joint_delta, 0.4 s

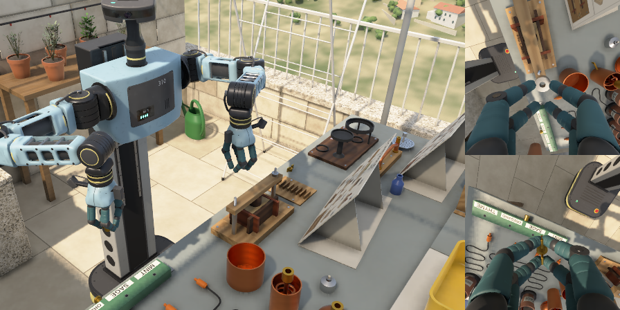R joints 90 92 -79 118 -85 100 93, 370 -404 240, 0 0 -100, -41 91 0, 0, tips 18 -7 130, 19 6 130, -19 6 131, -19 -7 130. L joints 100 4 -84 67 -84 100 48, 499 -31 292, 0 1 -100, 97 -26 0, 19, tips 18 17 131, 19 -17 131, -19 -11 129, -19 11 129. Torso joints 676. Base. Camera 1162 -910 1008, -52 67 -53, 78 63 3

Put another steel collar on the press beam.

R500494500499499502504500t501524485i500461467m500460464r500539467 L499503500499500499496485t500497499i500504499m500498501r500502501 B481479500
